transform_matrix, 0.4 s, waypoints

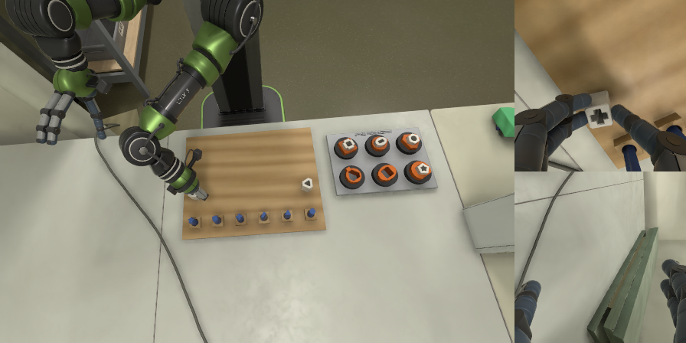R 460 -318 255, 82 -21 -53, 51 -13 85, 126, tips 0 -75 146, 12 74 147, -12 74 147. L 550 -108 51, -2 -3 -100, 59 80 -4, 21, tips 0 20 146, 12 -18 147, -12 -19 147. Base. Camera 771 99 742, -36 -3 -93, 7 100 -6
right matrix: 0.249 0.509 0.824 0.460 0.969 -0.134 -0.209 -0.318 0.004 0.850 -0.526 0.255; gripper: 0.126; thumb: 0.000 -0.075 0.146; index: 0.012 0.074 0.147; middle: -0.012 0.074 0.147
left matrix: -0.804 0.594 -0.022 0.550 0.594 0.804 -0.030 -0.108 0.000 -0.038 -0.999 0.051; gripper: 0.021; thumb: 0.000 0.020 0.146; index: 0.012 -0.018 0.147; middle: -0.012 -0.019 0.147
base: 0.000 0.000 0.000

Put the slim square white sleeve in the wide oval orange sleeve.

right matrix: 0.249 0.509 0.824 0.460 0.969 -0.134 -0.210 -0.318 0.003 0.850 -0.526 0.255
left matrix: -0.809 0.587 -0.023 0.551 0.587 0.809 -0.029 -0.107 0.002 -0.037 -0.999 0.061; gripper: 0.002; thumb: 0.000 0.005 0.140; index: 0.012 -0.009 0.144; middle: -0.012 -0.007 0.143
